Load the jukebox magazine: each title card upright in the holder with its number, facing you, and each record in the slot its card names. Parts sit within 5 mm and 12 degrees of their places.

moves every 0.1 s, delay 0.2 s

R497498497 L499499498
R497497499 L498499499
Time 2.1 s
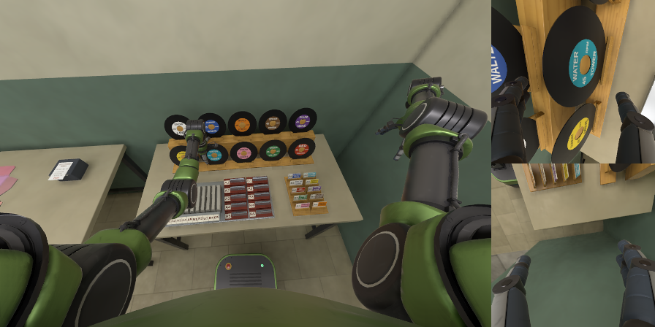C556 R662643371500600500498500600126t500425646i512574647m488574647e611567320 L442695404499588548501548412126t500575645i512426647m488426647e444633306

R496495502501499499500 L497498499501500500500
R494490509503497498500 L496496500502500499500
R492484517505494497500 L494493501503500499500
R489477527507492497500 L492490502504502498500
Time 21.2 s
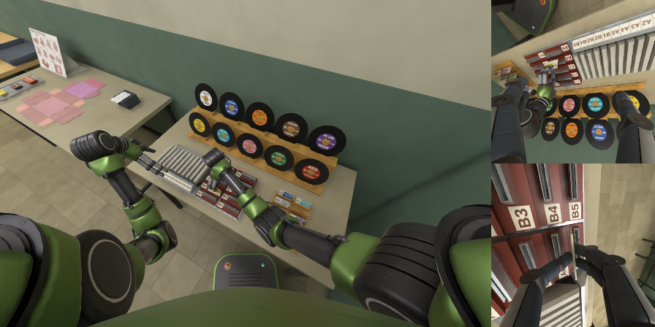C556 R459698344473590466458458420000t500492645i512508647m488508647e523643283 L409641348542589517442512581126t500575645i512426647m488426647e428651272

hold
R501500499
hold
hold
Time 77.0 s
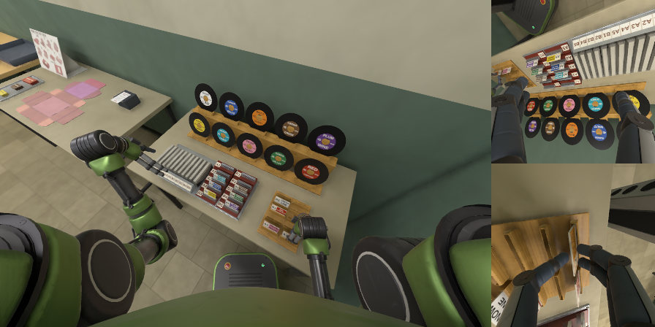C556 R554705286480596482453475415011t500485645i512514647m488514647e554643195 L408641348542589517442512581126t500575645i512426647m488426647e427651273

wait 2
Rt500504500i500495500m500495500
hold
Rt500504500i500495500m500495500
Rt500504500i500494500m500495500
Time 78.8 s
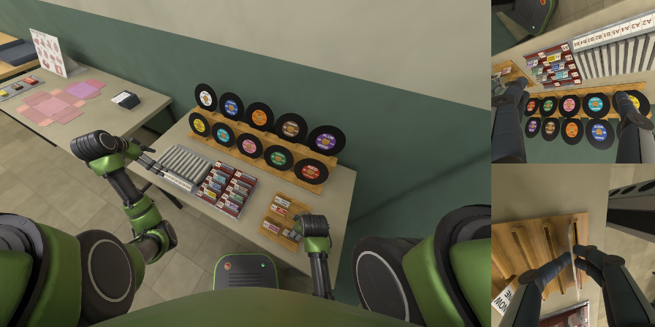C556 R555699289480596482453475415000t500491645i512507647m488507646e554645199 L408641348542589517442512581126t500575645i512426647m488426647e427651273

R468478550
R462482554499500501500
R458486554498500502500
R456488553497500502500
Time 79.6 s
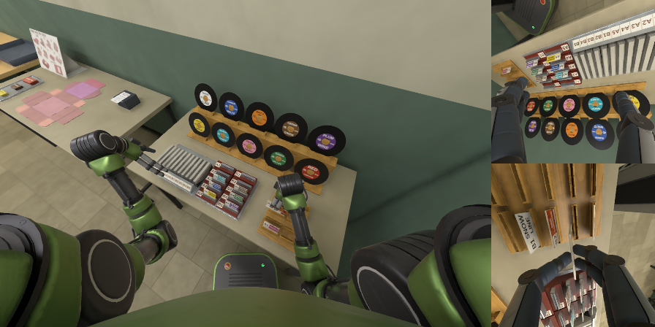C556 R534687319479596479454472416000t500491645i512507647m488507646e558657237 L408641348542589517442512581126t500575645i512426647m488426647e427651273

R450497548497500503500
R449498547498500503500
R449499547498500503500
R448500546497500502500
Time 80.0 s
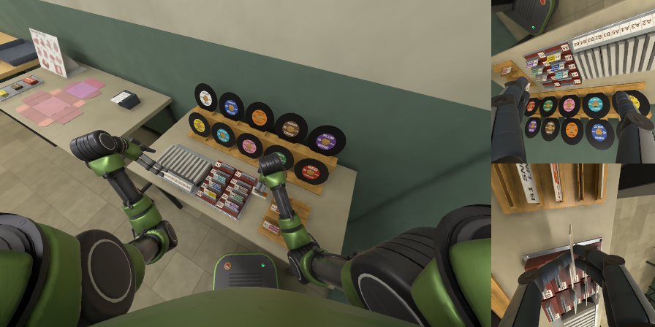C556 R515685338477594474455466417000t500491645i512507647m488507646e548655264 L408641348542589517442512581126t500575645i512426647m488426647e427651273

R448502546497500502500
R448504546497499503500
R449506546497499503500
R451507546497500503500
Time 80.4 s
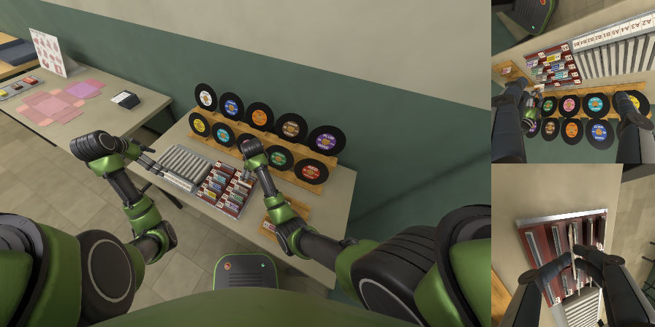C556 R497686354475592471456462418000t500491645i512507647m488507646e538648283 L408641348542589517442512581126t500575645i512426647m488426647e427651272

R455509543
R461510538499500502500
R471511529
R482510519
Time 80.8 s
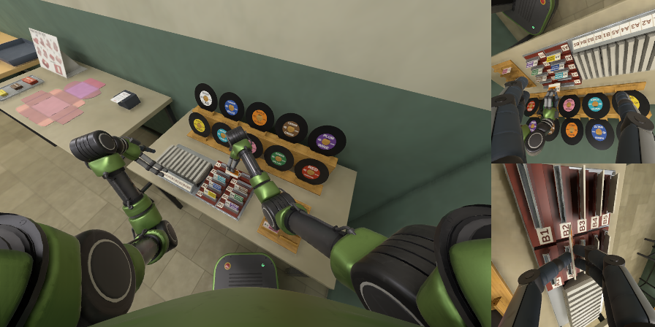C556 R480689370473590467458458420000t500491645i512507647m488507646e527634299 L409641347542589517442512581126t500575645i512426647m488426647e427651272

R492508510
hold
R500501500
hold
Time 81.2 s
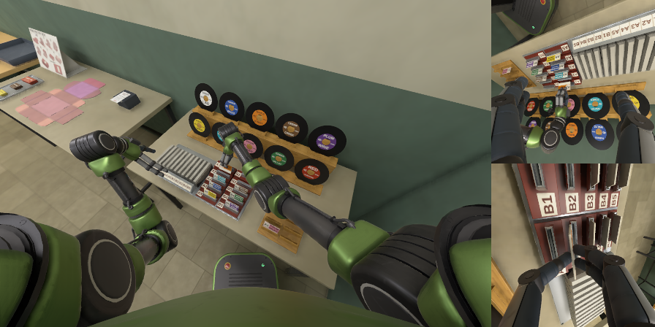C556 R473692376472590466459457420000t500491645i512507647m488507646e523628305 L409641347542589517442512581126t500575645i512426647m488426647e428651272

hold
hold
hold
R500500497501501499500
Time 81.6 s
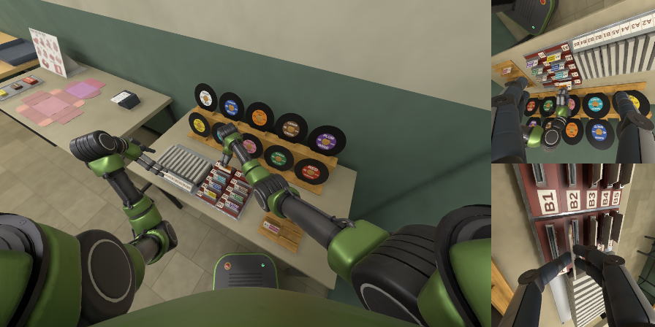C556 R473692376472590467459457420000t500491645i512507647m488507646e523627305 L409641347542589517442512581126t500575645i512426647m488426647e427651272

R499500495502502498500
R497500493503502498500
R497500492504502498500
R497500492504501498500
R498502493502501498500
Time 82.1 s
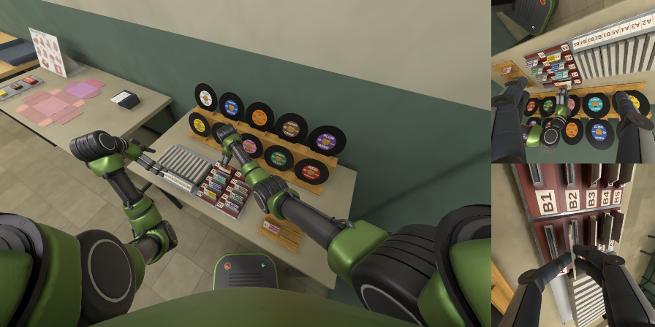C556 R472693375473591469456460419000t500491645i512507647m488507646e523629302 L409641347542589517442512581126t500575645i512426647m488426647e427651272

R499503496
R500505497
R500506497
R499506496
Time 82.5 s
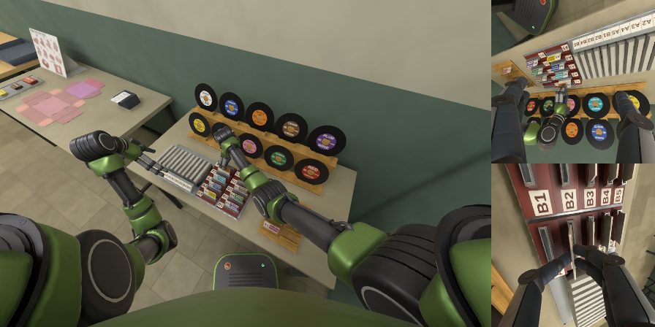C556 R471694374475593472455463419000t500491645i512507647m488507646e522631301 L409641348542589517442512581126t500575645i512426647m488426647e427651272

R499505496
R499505496
R500506497
R500506497
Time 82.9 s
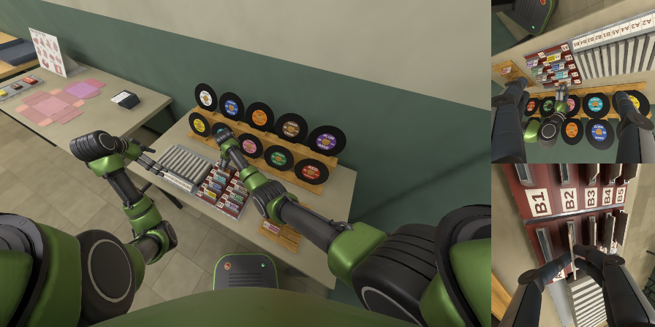C556 R471696373475593472455463419000t500491645i512507647m488507646e522631300 L409641347542589517442512581126t500575645i512426647m488426647e427651272

hold
hold
hold
hold
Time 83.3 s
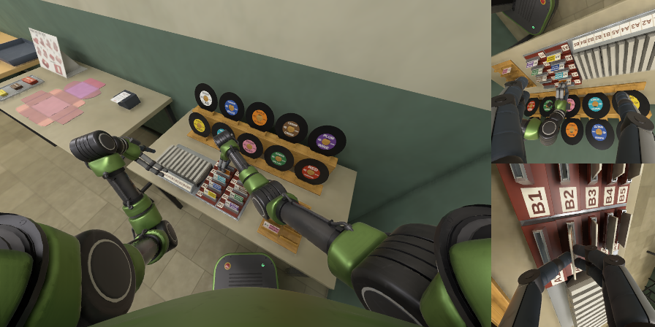C556 R470698372475593472455463419000t500491645i512507647m488507646e522631300 L409641347542589517442512581126t500575645i512426647m488426647e427651272

hold
hold
R502499498
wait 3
Rt500504499i500496499m500496499
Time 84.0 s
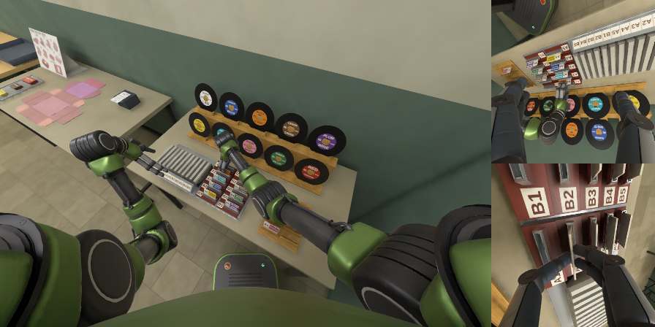C556 R471698372475593472455463419000t500491645i512507647m488507646e522631300 L409641347542589517442512581126t500575645i512426647m488426647e427651272

Rt500501500i500499500m500499500
Rt500499500i500501500m500501500
Rt500498500i500502500m500502500
Rt500497499i500503499m500503499
Rt500496500i500504500m500504500
Ri500504500m500504500
hold
Ri500502500
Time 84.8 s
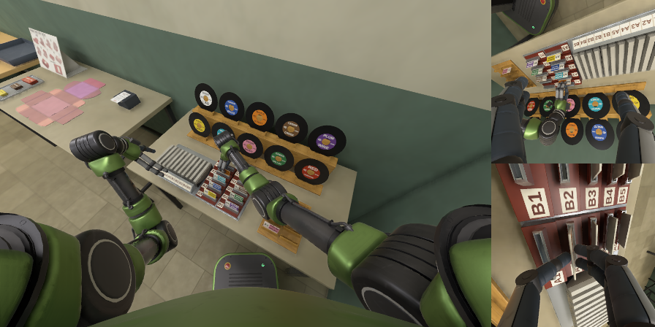C556 R471698372475593472455463419007t500487645i512511647m488511646e522631300 L409641347542589517442512581126t500575645i512426647m488426647e427651272

R502495500t500499500m500501500
R503489502
R508483502
R514480499
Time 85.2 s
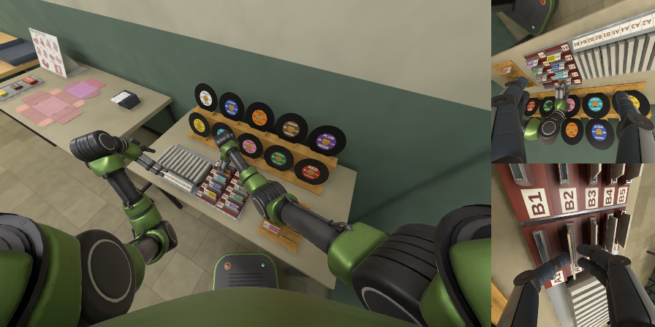C556 R471697372475593472455463419011t500486645i512514647m488514647e522631300 L409641347542589517442512581126t500575645i512426647m488426647e427651272

R527483489501500500500
R539487480
R550493470502500499500
R555498463502500499500
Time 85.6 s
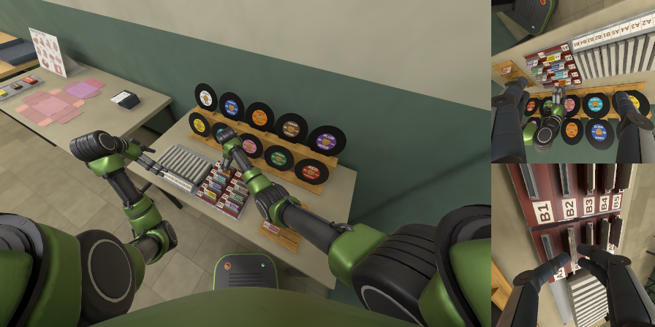C556 R476691371475593472454463419011t500485645i512514647m488514647e525634298 L409641347542589517442512581126t500575645i512426647m488426647e428651272

R558503458503499498500
R558506457
R558508457503500498500
R557509456
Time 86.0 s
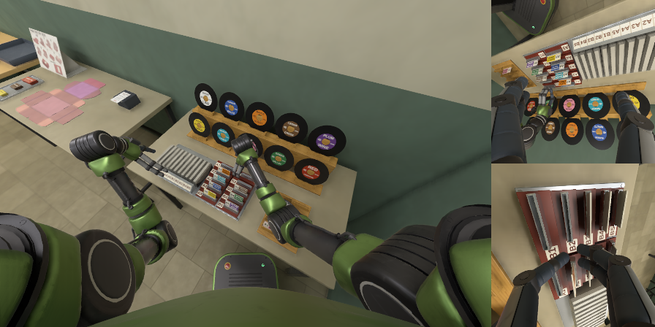C556 R497691358476594476454467417011t500485645i512514647m488514647e539649280 L409641348542589517442512581126t500575645i512426647m488426647e427651272

R557510456503500498500
R557509456
R557509456502499498500
R557508456502499498500
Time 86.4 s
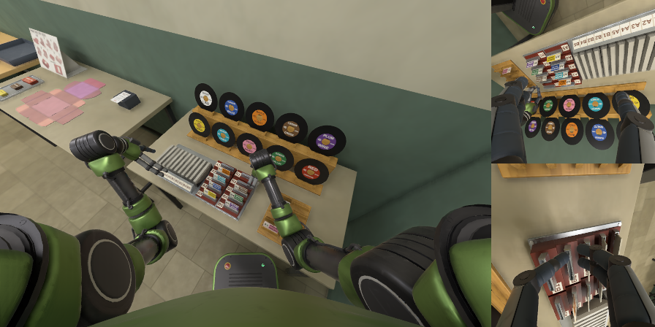C556 R513694345478595479454470417011t500485645i512514647m488514647e547655266 L408641348542589517442512581126t500575645i512426647m488426647e427651272

R556508456503499498500
R554508457
R546510461502500499500
R537512467
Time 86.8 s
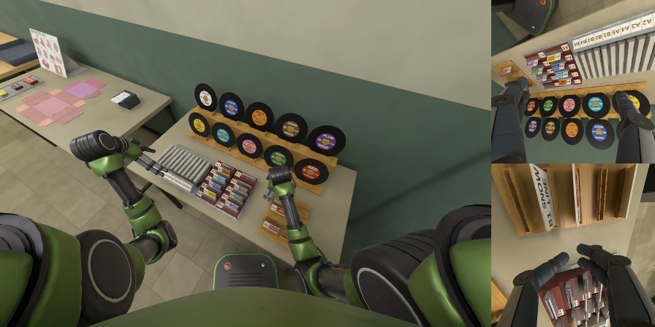C556 R535697329480596482454474415011t500485645i512514647m488514647e557657242 L408641348542589517442512581126t500575645i512426647m488426647e427651273

R523514476
R512516484500500499500
R503515490
R499514493
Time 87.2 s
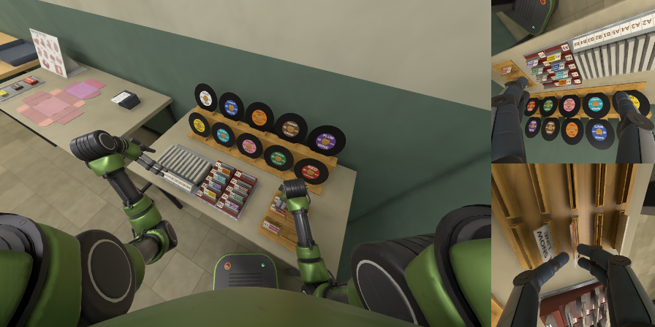C556 R544701321480596483454475415011t500485645i512514647m488514647e558657232 L408641348542589517442512581126t500575645i512426647m488426647e427651273

R499508496
hold
hold
hold
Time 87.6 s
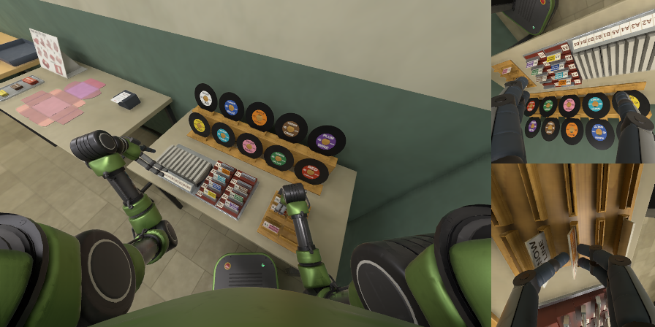C556 R544705319480596482454475415011t500485645i512514647m488514647e558656228 L408641348542589517442512581126t500575645i512426647m488426647e427651273

R500500499t500503500i500495500m500496500
Rt500504500i500494500m500495500
Rt500504500i500494500m500495500
Rt500504501i500494500m500495500
Rt500504501i500495500m500495500
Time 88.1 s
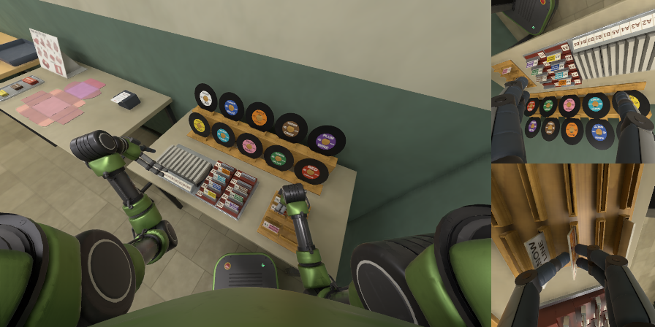C556 R544706319481596482454475415005t500488645i512510647m488510647e558656228 L408641348542589517442512581126t500575645i512426647m488426647e427651273

Rt500501500i500498499m500499500
Rt500504497i500496497m500497498
Rt500506496i500494497m500496498
R500499500m500496498
R501495501t500506498i500493498m500495498
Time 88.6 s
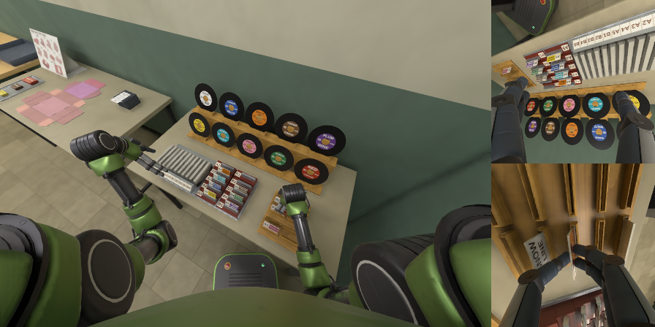C556 R544706319481596482454475415000t500490645i512508647m488508647e558656228 L408641348542589517442512581126t500575645i512426647m488426647e427651273

R502490503t500506498
R503484505
R503478507
R499474513
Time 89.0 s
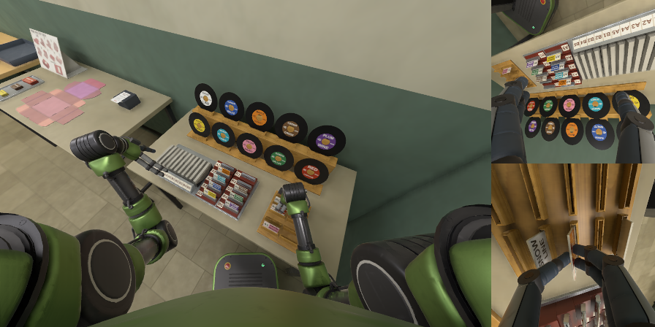C556 R544703320480596482454475415000t500491645i512507647m488507646e558656229 L408641348542589517442512581126t500575645i512426647m488426647e427651273

R492473520499500501500
R480475529497500502500
R468478537495500503500
R457483541494499504500
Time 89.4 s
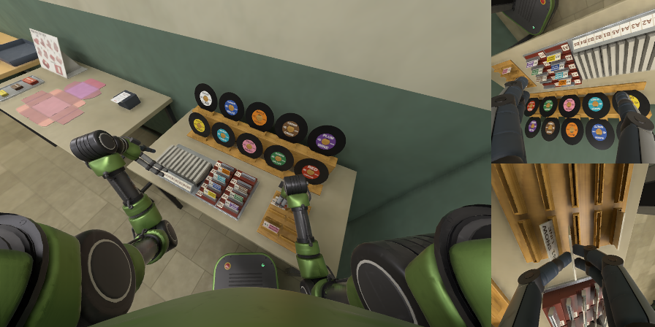C556 R543696324480596482454475415000t500491645i512507647m488507647e557657234 L408641348542589517442512581126t500575645i512426647m488426647e427651273

R451488542493499504500
R448493541493499504500
R448496541494499504500
R449498541494499504500
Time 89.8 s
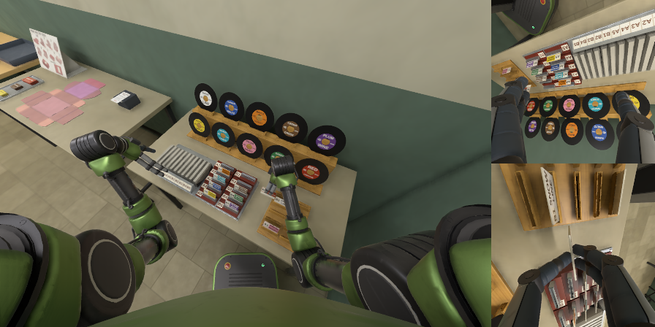C556 R527690340476593474456465417000t500491645i512507647m488507647e552656259 L408641348542589517442512581126t500575645i512426647m488426647e427651272

R452500541495500504500
R458502537496500503500
R467504532
R478505522
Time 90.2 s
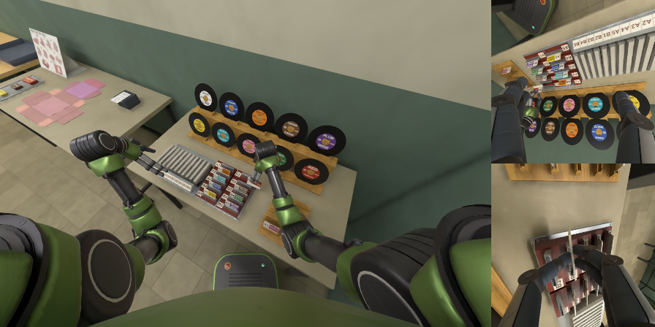C556 R510690353473590467458458420000t500491645i512507647m488507647e545651278 L408641348542589517442512581126t500575645i512426647m488426647e427651272

R487506513
hold
hold
hold
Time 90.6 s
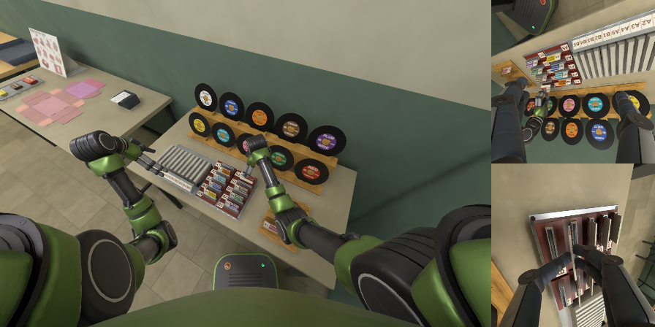C556 R504692359472590466458457420000t500491645i512507647m488507647e542648283 L409641347542589517442512581126t500575645i512426647m488426647e427651272

hold
hold
R500500498
R499500496501501499500
R498500494501502499500
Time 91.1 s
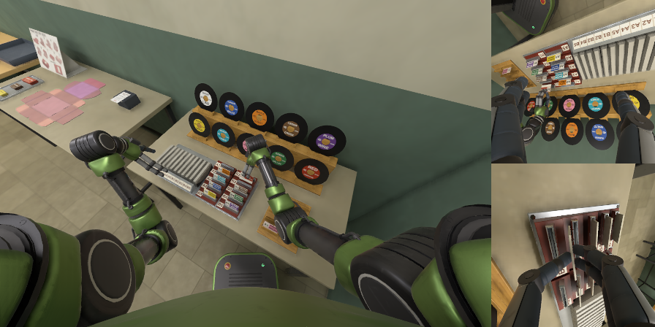C556 R503692360472590467458457420000t500491645i512507647m488507647e542648284 L408641348542589517442512581126t500575645i512426647m488426647e427651272

R498500493501503498500
R498500492
R499502493501502499500
R499503495
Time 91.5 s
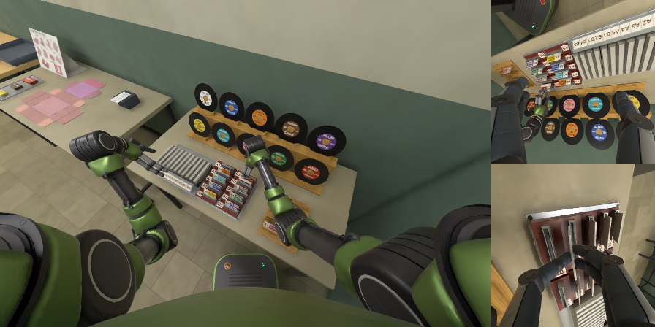C556 R502693358473591468455459420000t500491645i512507647m488507647e541648282 L408641348542589517442512581126t500575645i512426647m488426647e427651272

R499505496
R499505497500500500500
R499506497
R500506497
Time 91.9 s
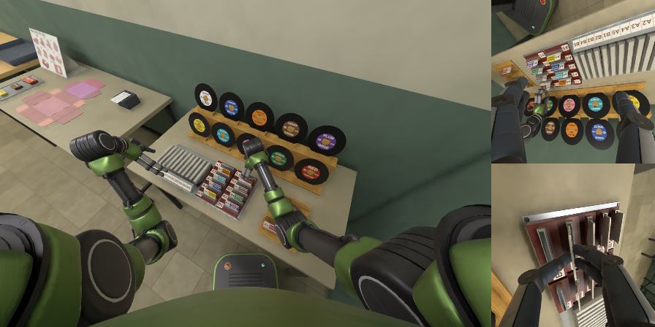C556 R502694357473591469454460421000t500491645i512507647m488507647e541649281 L408641348542589517442512581126t500575645i512426647m488426647e427651272

R500506496
R500506496
R499506496
R500505497
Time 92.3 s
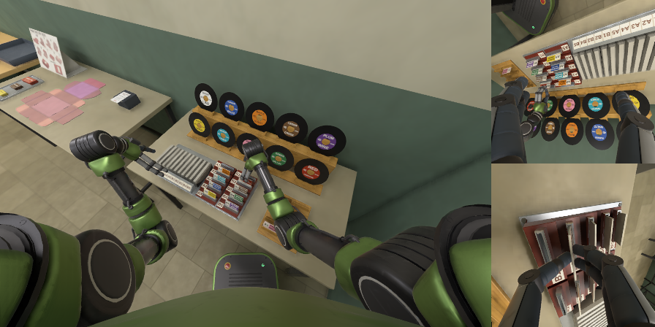C556 R501696356473591469454460421000t500491645i512507647m488507647e541649280 L408641348542589517442512581126t500575645i512426647m488426647e427651272

hold
R501501499
hold
hold
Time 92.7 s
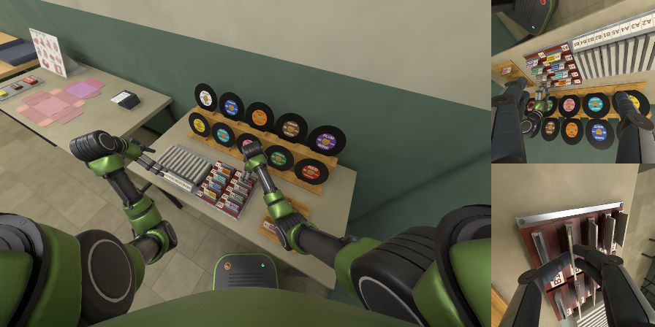C556 R501698356473591469454460421000t500491645i512507647m488507647e541650279 L408641348542589517442512581126t500575645i512426647m488426647e427651272

Rt500504498i500496498m500497499
Rt500501500i500499500m500499500
Rt500499500i500501500m500501500
Rt500498500i500502500m500502500
Rt500496500i500503500m500503500
Rt500495500i500505500m500505500
Ri500506499
Rt500498500i500504499
hold
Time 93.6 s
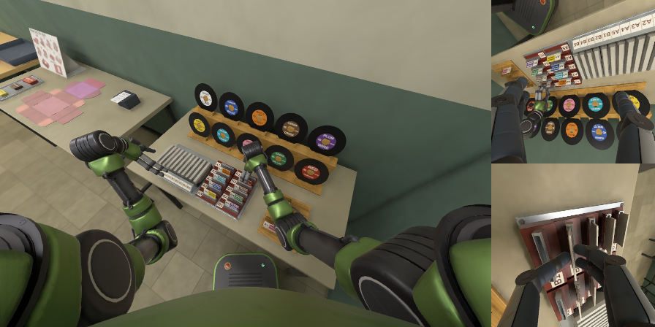C556 R501698355473591469454460421008t500486645i512511647m488512647e541650279 L408641348542589517442512581126t500575645i512426647m488426647e427651272

hold
R501498499
R502494500
R503489501
R507483500
